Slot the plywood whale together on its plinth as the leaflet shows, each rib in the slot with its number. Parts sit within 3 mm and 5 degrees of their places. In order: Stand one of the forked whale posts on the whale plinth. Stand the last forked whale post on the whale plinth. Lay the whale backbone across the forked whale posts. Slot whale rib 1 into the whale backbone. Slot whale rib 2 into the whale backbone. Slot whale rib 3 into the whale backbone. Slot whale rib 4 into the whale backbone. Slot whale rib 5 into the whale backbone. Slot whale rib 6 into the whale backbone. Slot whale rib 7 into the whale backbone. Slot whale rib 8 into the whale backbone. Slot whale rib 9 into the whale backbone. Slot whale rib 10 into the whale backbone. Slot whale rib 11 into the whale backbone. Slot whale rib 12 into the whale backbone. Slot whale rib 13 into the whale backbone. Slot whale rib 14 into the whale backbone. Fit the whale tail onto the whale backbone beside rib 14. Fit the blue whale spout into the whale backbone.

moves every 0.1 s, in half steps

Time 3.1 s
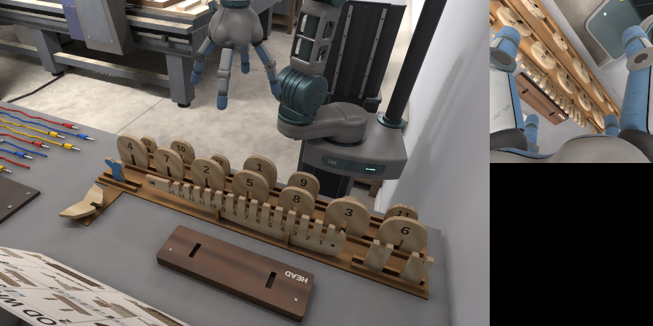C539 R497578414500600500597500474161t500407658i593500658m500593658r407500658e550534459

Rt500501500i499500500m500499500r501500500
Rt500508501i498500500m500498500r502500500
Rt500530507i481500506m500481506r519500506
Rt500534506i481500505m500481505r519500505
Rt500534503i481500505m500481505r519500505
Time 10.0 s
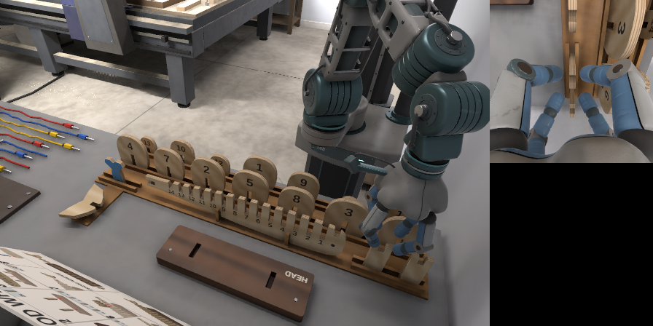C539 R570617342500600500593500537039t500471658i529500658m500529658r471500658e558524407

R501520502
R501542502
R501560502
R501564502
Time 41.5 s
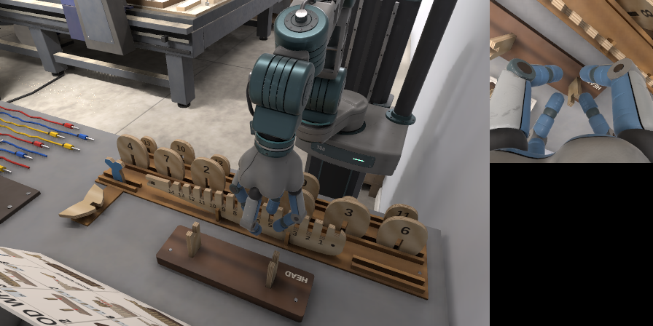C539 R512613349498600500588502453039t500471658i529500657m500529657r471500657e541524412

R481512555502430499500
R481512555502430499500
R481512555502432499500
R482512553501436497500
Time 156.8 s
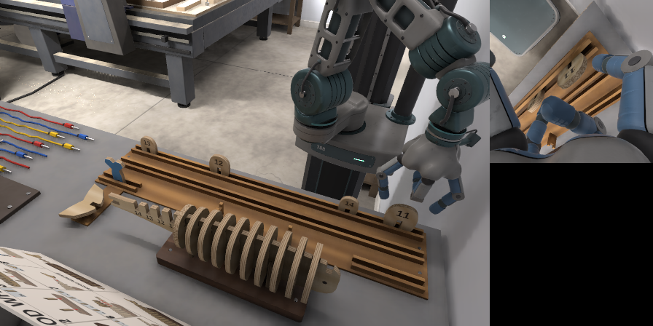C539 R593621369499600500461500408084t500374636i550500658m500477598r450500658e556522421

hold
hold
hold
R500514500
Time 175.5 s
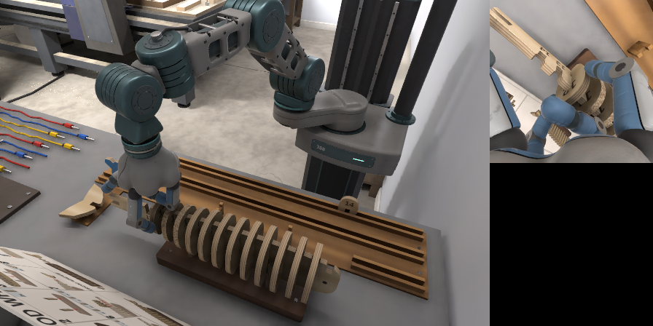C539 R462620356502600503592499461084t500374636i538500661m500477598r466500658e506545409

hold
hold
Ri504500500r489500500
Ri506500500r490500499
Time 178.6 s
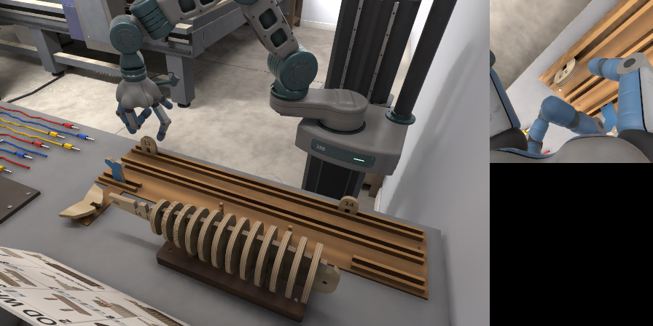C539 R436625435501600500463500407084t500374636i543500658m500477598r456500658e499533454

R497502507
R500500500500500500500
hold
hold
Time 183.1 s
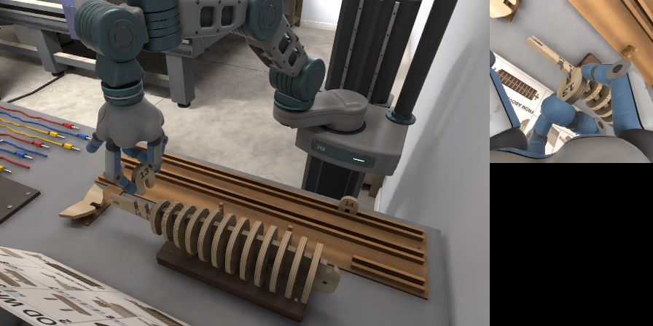C539 R456602361500600500590500457084t500374636i532500660m500477598r468500660e505541414

R505506482500488500500
hold
R500500500
hold
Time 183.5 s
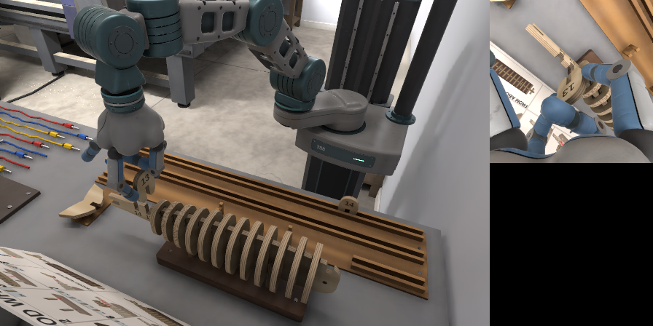C539 R456602359500600500592500462084t500374636i532500660m500477598r468500660e505543412

hold
R498516501
R497532502
R497544499
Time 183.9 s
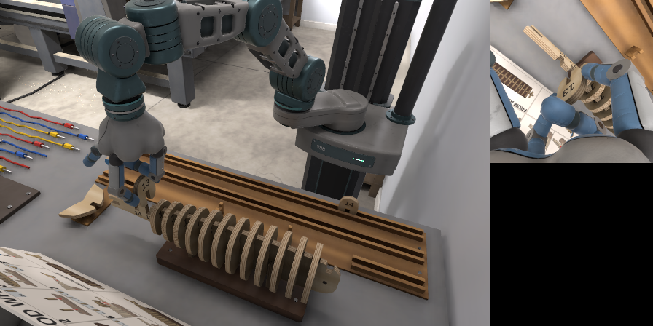C539 R456607359500600500592500462084t500374636i532500660m500477598r468500660e504543412

R499546498
R500540500
R500532500
R501528502
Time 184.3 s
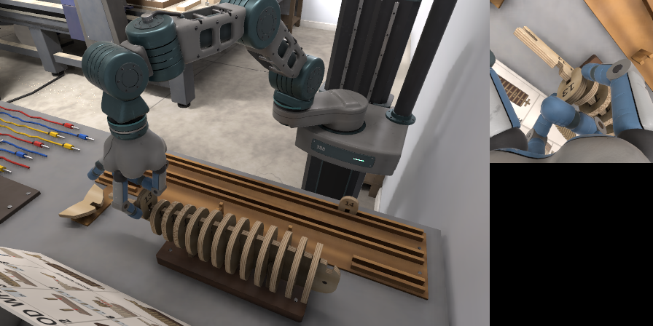C539 R456615359500600500592500462084t500374636i532500660m500477598r468500660e504544412

R500530500
R500532500
R500530500
R500520500
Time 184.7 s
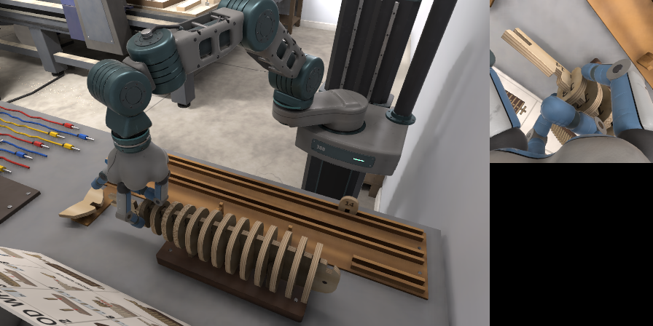C539 R456621359500600500592500462084t500374636i532500660m500477598r468500660e503545412

hold
hold
Ri505500500r494500500
R500500500502500499500i509500500r490500500
Ri511500500r489500500
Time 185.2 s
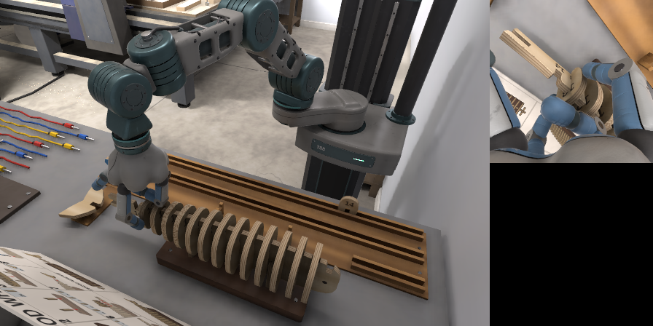C539 R456622359500600500592500462084t500374636i534500660m500477598r465500660e503545412

Ri507500500r494500500
Ri500500499r501500499
Ri497500498r503500498
Rr503500498
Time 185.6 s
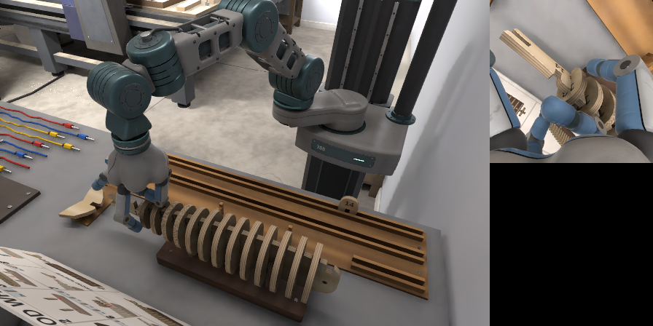C539 R456622359501600501592500462084t500374636i541500659m500477598r459500659e503546412

hold
hold
R500476500
R503448501500502500500
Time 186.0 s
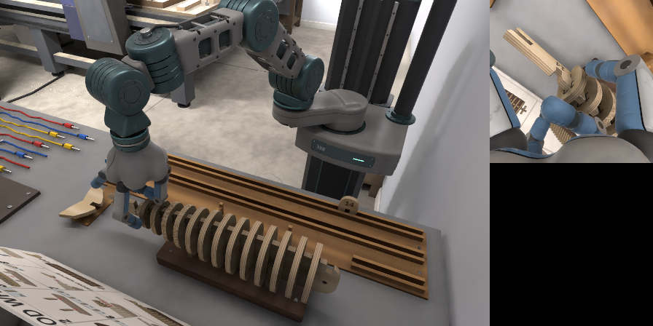C539 R456618359501600501592500461084t500374636i539500658m500477598r461500658e503545412

R514420503500506500500
R534412509500514500500
R572442515500530500500
R607484521500542500500e558446553
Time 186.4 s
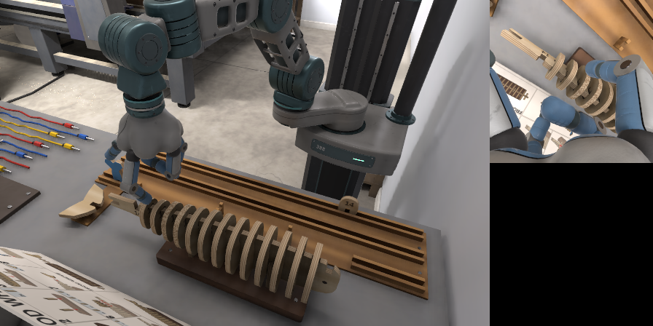C539 R467605361500600500585500448084t500374636i539500658m500477598r461500658e510537416

R622512526500550500500
R626522528502552499500
R627526527501552497500
R626526525501550497500
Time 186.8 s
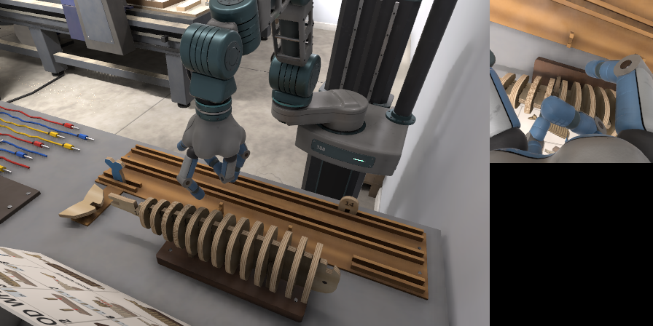C539 R493609366500600500560500420084t500374636i539500658m500477598r461500658e523528427

R625526526501550497500
R626526525502550499500
R627528527502552499500
R627528527501552497500
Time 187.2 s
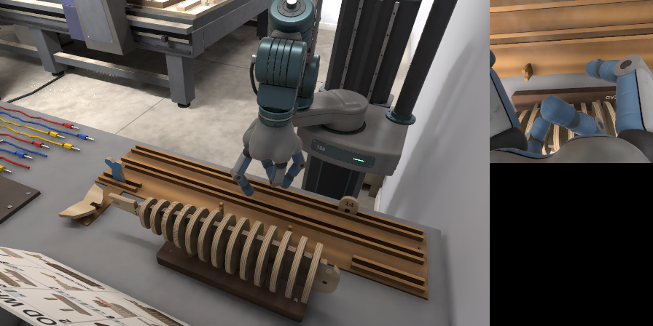C539 R519615371499600500527500404084t500374636i539500658m500477598r461500658e533523435

R626526528499550498500
R626526525499550498500
R626526525501550497500
R626528525501550497500
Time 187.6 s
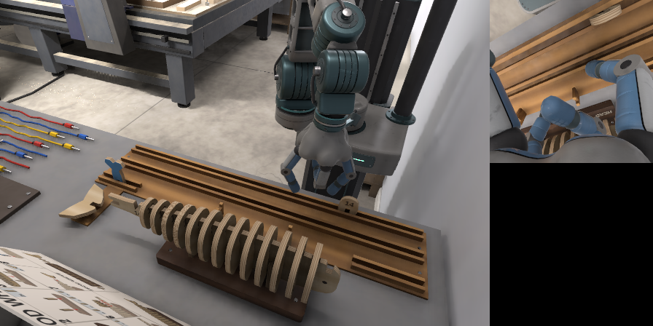C539 R545620376499600500490499400084t500374636i539500658m500477598r461500658e539521440

R619526525502548499500
R608524523502544499500
R580524517501532497500
R550524510501520497500
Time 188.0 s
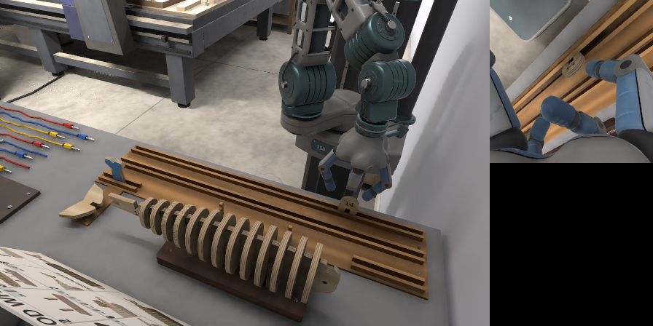C539 R564625380499600500463500407084t500374636i539500658m500477598r461500658e543521437

R524516504
hold
hold
R498500501
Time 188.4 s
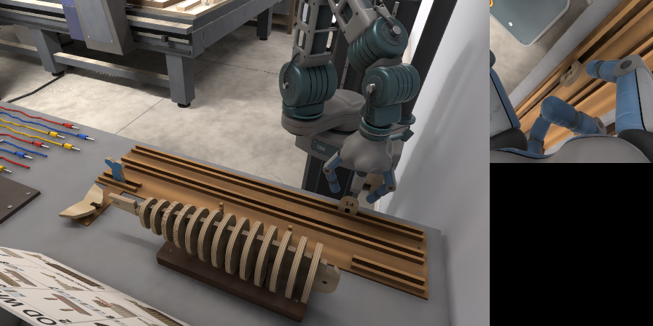C539 R566627380500600500461500408084t500374636i539500658m500477598r461500658e544521435

hold
R500512500
R501532502
R501546502
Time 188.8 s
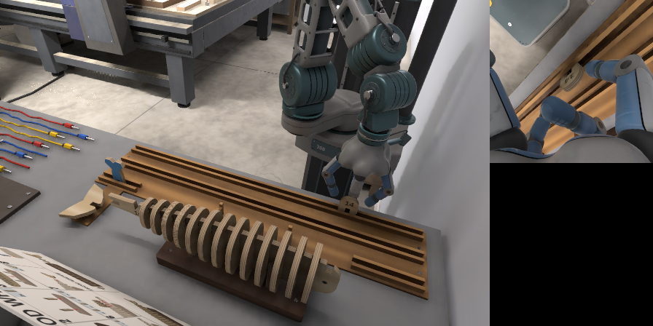C539 R566631380500600500461500408084t500374636i539500658m500477598r461500658e544521433

R501550502
R500538500e506508477
hold
R498502501
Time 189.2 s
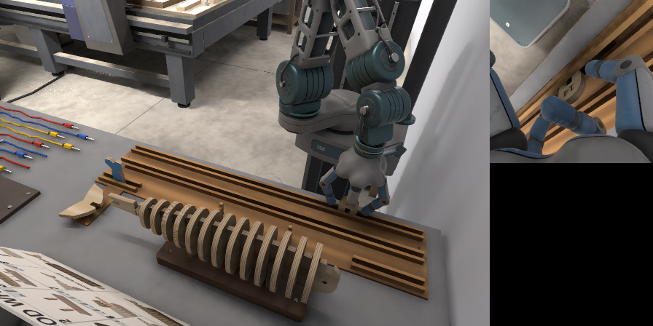C539 R566637380500600500461500408084t500374636i539500658m500477598r461500658e546523428

hold
hold
Ri490500500r510500500
Ri492500501r508500501
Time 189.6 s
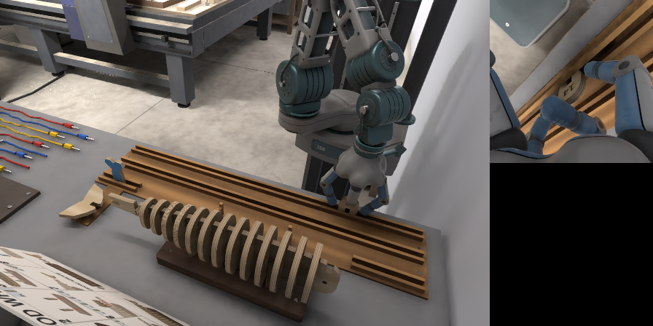C539 R566637380500600500461500408084t500374636i534500658m500477598r465500658e546522428

Ri492500501r509500501
Ri490500500r509500500
Ri490500499
Ri487500497r512500497
Ri486500496r516500495
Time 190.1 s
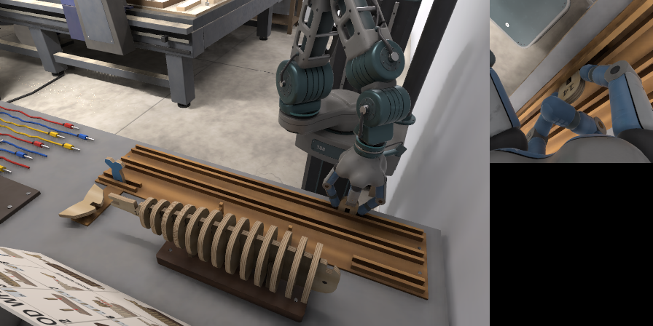C539 R567637380500600500461500408084t500374636i529500660m500477598r470500660e546522429

Ri487500496r517500494
Rr516500494
Ri486500495
Rr515500494
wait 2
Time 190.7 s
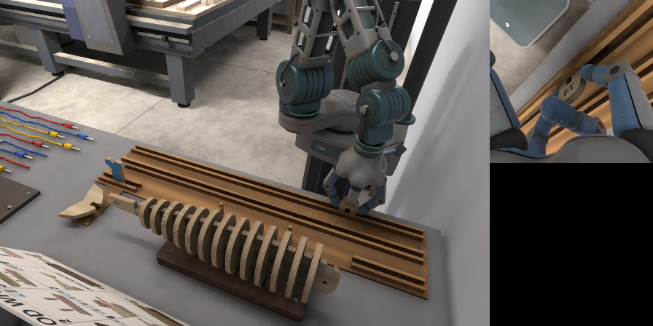C539 R566637380500600500461500408084t500374636i529500660m500477598r471500659e546522429

R500478500
R497452499
R482426498500494500500
R460416493500484500500
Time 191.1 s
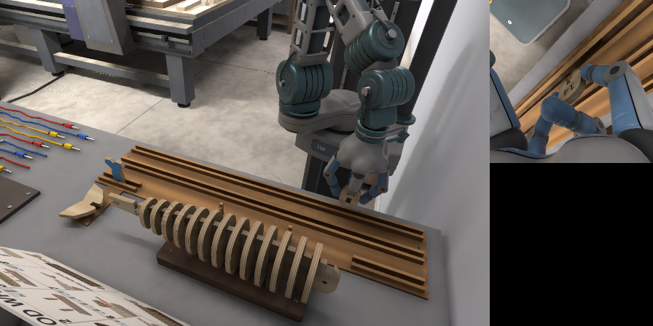C539 R564626380500600500464500407084t500374636i529500660m500477598r471500659e543521435

R426430486500470500500
R397452481500460500500
R379466479501454502500
R376470478501454502500
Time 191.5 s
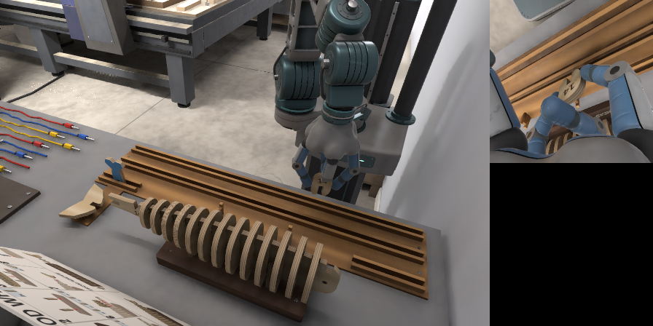C539 R542616377501600500493500400084t500374636i529500660m500477598r471500659e539521443

R376472478501454502500
R376472478498452501500
R376472478498452501500
R376472478499454503500
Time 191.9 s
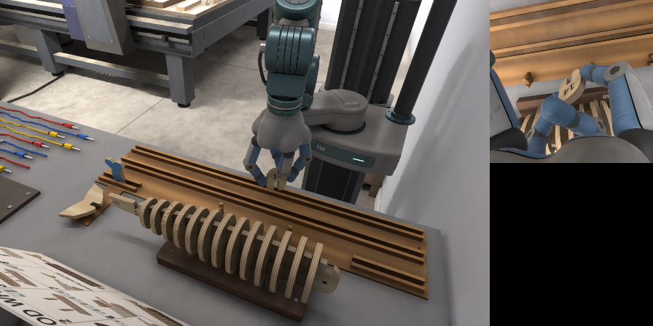C539 R517609373501600500527500404084t500374636i529500660m500477598r471500659e535522440

R378474477499454503500
R378474477499452503500
R376474478499452503500
R375472477499452503500
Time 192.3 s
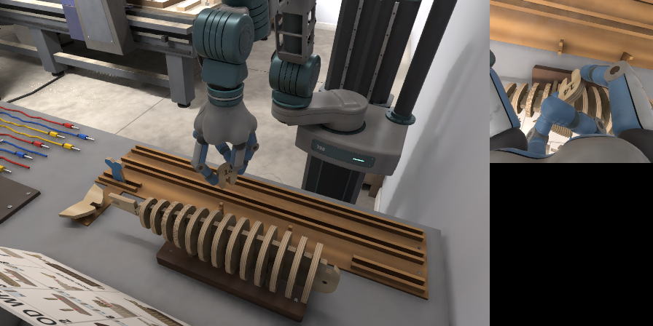C539 R491604369501600500558500419084t500374636i529500660m500477598r471500659e526525432

R375472477500454500500
R376474478500454500500
R376474478499452503500
R379478476498452504500e428562444
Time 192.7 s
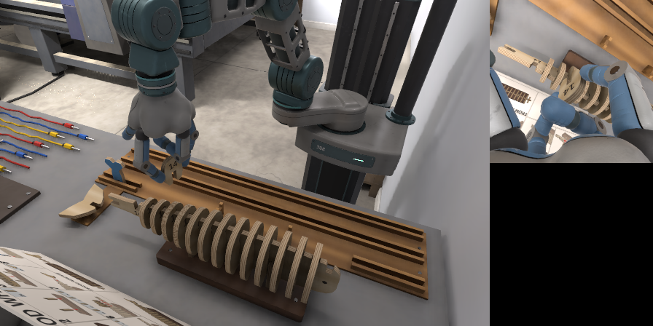C539 R468598365501600501579500439084t500374636i529500660m500477598r471500659e513533421

R392496477498458501500e434564443
R406520485498466501500e455548439
R445536488498478501500e488518453
R481542493e506498477
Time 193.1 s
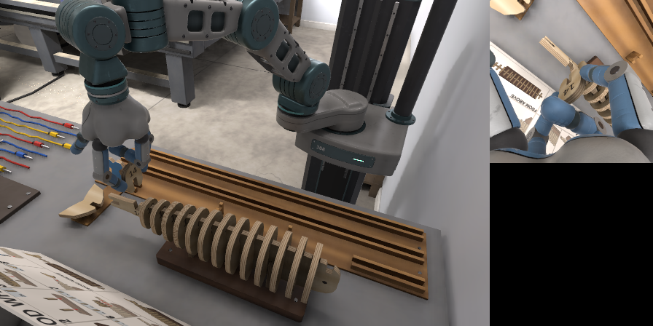C539 R450602362501600501592500462084t500374636i529500660m500477598r471500659e503543410

R497528499e512490492
hold
hold
hold
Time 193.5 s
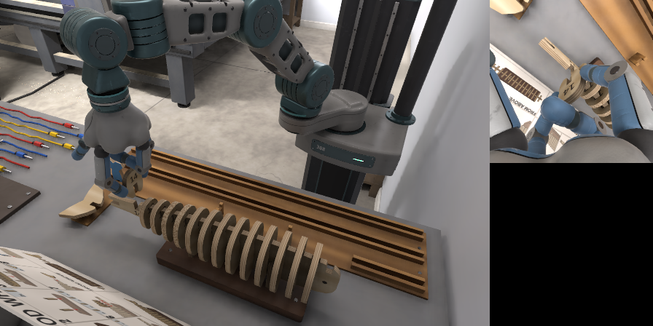C539 R450604362500600500592500461084t500374636i529500660m500477598r471500659e504542409

R500500500
R499512498
R496528498502500499500
R497542499503500498500
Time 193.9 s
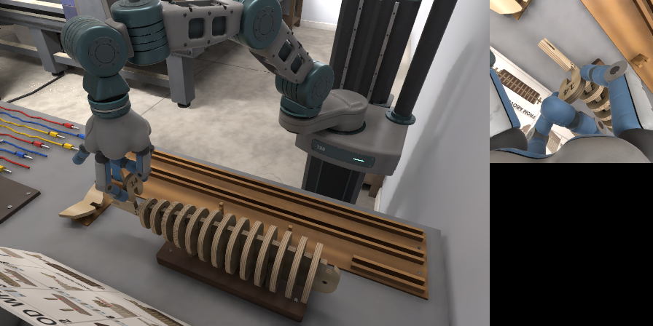C539 R449608362501600501592500461084t500374636i529500660m500477598r471500659e504543409

R499550498
R500546500
R500538500
R500534500
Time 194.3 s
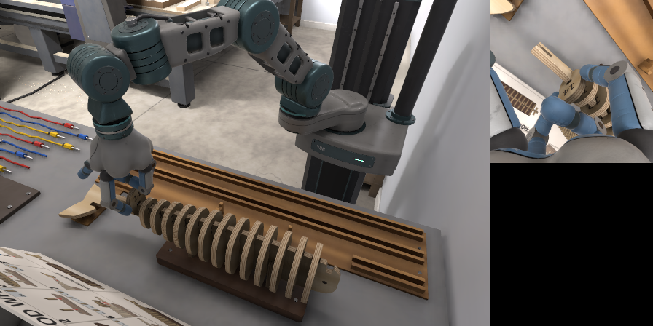C539 R449616362501600501592499461084t500374636i529500660m500477598r471500659e503544408

R500536500
R500530500
hold
hold
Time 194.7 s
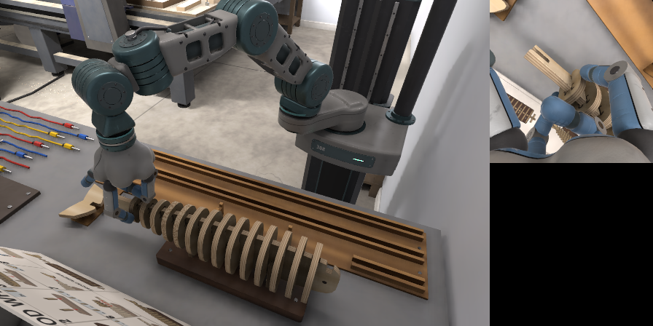C539 R449622362501600501592499461084t500374636i529500660m500477598r472500659e502545408

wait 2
Ri513500501r489500501
Ri518500503r484500503
Ri519500503r482500503
Ri514500501r486500501
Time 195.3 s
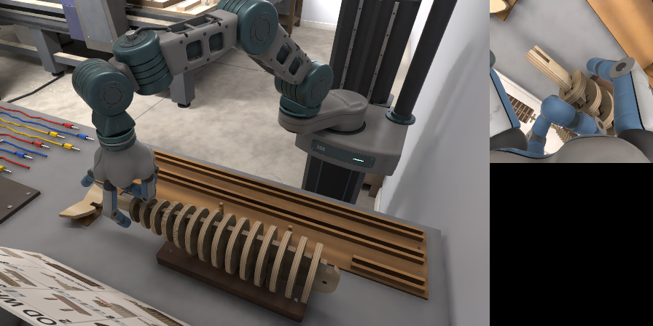C539 R449622362501600501592500461084t500374636i544500663m500477598r458500662e502545408

Ri508500498r490500499
Ri507500498r492500498
Ri507500497r492500498
Ri508500497r491500498
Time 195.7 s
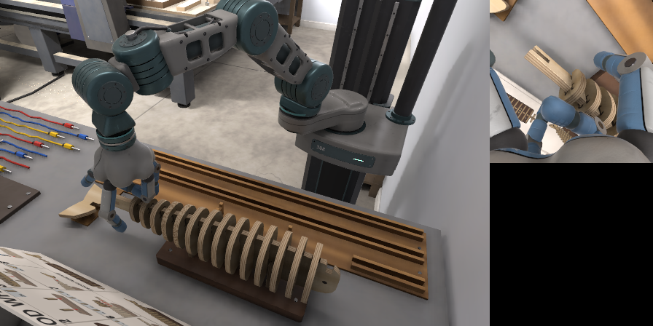C539 R449622362501600501592500461084t500374636i553500661m500477598r448500661e502545408

Ri508500497r490500498
Ri509500498r490500498
hold
Rr496500499
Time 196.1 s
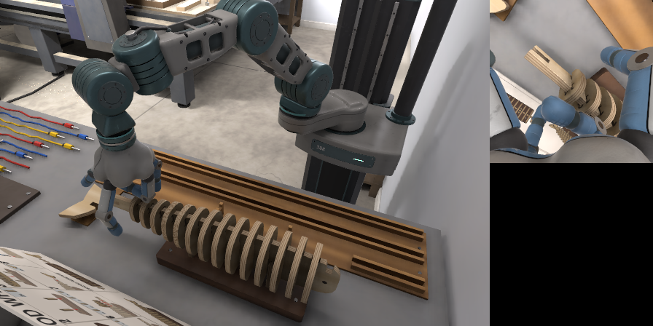C539 R449622362501600501592500461084t500374636i564500658m500477598r436500658e502545408

hold
R493498507
R478494521500498500500
R460490541498496501500
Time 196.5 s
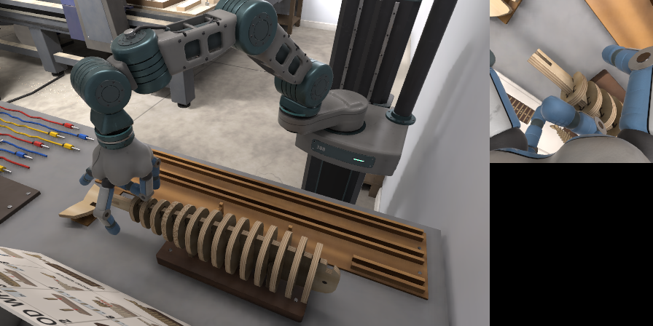C539 R447621364501600501592500462084t500374636i565500658m500477598r434500658e501545409

R443486559498496501500
R434482567498496501500
R431482566500496500500
R442486557500496500500
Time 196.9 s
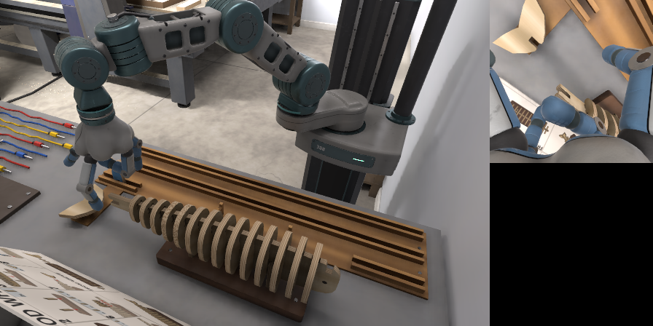C539 R434618377500600500594500465084t500374636i565500658m500477598r434500658e495548415

R456490543498496501500
R474494526
R489496512
R498500501
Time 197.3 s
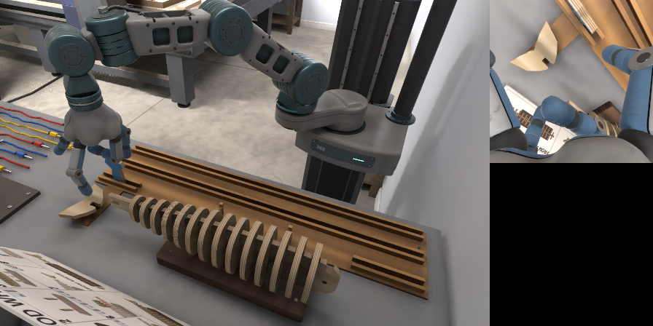C539 R428616383500600500594500467084t500374636i565500658m500477598r434500658e491550419

hold
hold
B505500498
B517500491
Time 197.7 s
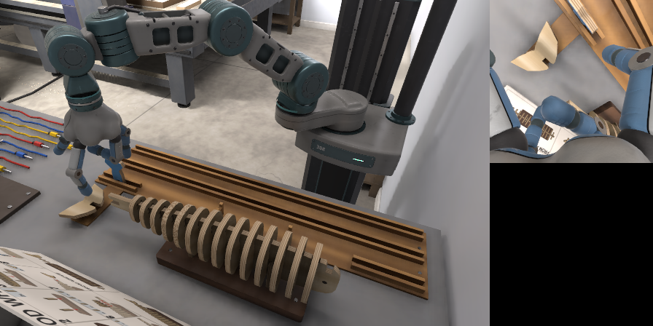C539 R428616383500600499594500467084t500374636i565500658m500477598r434500658e491550418

B531500483
R497504495502500499500 B538499478
B536499479
B523499487
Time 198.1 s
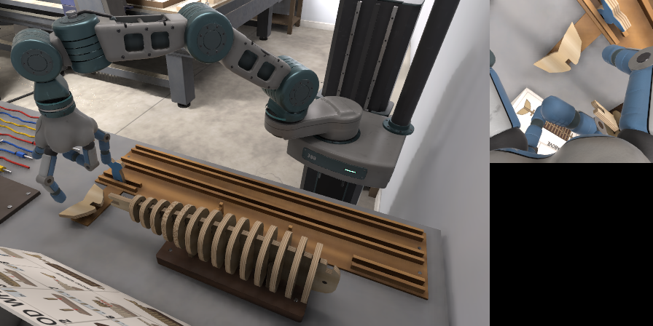C539 R416617378500600500592500462084t500374636i565500658m500477598r434500658e481550410

hold
hold
hold
hold
